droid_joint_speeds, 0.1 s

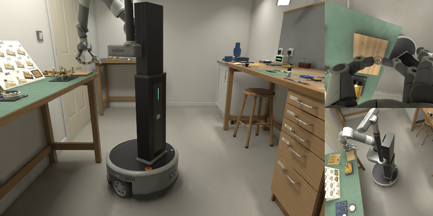R joints -46 35 -41 120 22 46 103, 503 77 965, -2 -3 -100, -68 -73 3, 19, tips 0 -24 158, 30 106 170, 0 18 161, -30 107 170. Torso joints 842. Base. Camera -1003 1206 1130, 53 -79 -30, -83 -55 0

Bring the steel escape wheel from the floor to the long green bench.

[-0.29, -0.09, -0.02, 0.20, -0.20, -0.57, 0.66, 0.97, 0.000, 0.000, 0.000, 0.000, 0.000, 0.000, 0.000, 0.000, 0.000, 0.000, 0.000, 0.000, -0.005, 0.000, 0.000, 0.00]
